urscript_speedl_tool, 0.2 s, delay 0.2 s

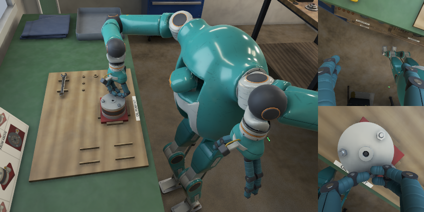R -125 734 812, -1 100 0, -80 0 60, 2, tips 0 -11 129, 12 7 131, -12 9 131. L 238 557 358, -1 100 -1, -43 0 90, 126, tips 0 75 145, 12 -74 147, -12 -74 147. Base. Camera 822, 5 69 72, 100 -7 0

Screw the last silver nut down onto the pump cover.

speedl(in_tool([0.000, 0.000, 0.000, 0.00, 0.00, 0.00]), a=5) # right
rq_move(245) # right
set_thumb([0.000, -0.038, 0.016]) # right
set_index([0.000, 0.030, 0.014]) # right
set_middle([0.000, 0.049, 0.025]) # right
speedl(in_tool([0.000, 0.000, 0.000, 0.00, 0.00, 0.00]), a=5) # left
rq_move(0) # left
set_thumb([0.000, 0.000, 0.000]) # left
set_index([0.000, 0.000, 0.000]) # left
set_middle([0.000, 0.000, 0.000]) # left
set_base([0.000, 0.000, 0.00])
